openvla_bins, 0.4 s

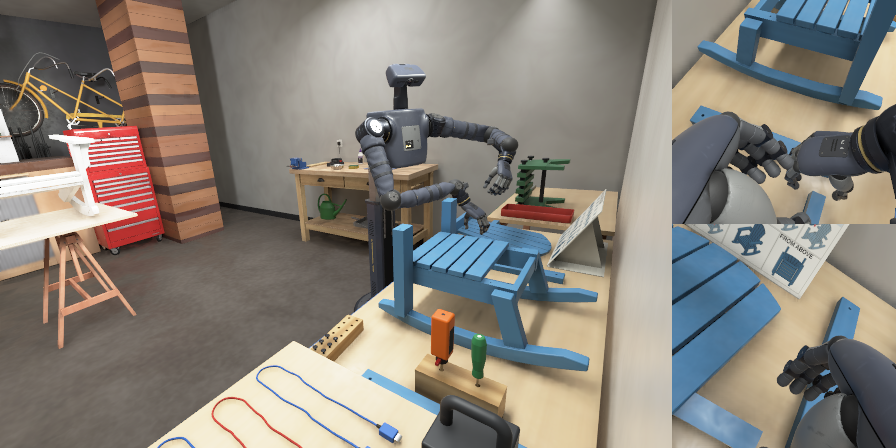R 650 20 1536, 9 88 47, 80 22 -56, 57, tips 15 11 124, 21 82 125, 4 83 125, -12 84 122, -28 85 109. L 697 -163 1501, -45 77 44, -3 -51 86, 41, tips 15 -19 124, 21 -74 125, 4 -75 125, -12 -76 122, -28 -77 109. Base. Camera 664, -7 -95 -30

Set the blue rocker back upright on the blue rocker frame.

134 149 150 131 134 130 153 128 128 128 128 128 128 128 128 128 128 128 128 128 128 128 150 136 152 149 72 133 110 128 128 128 128 128 128 128 128 128 128 128 128 128 128 128 128 128 128
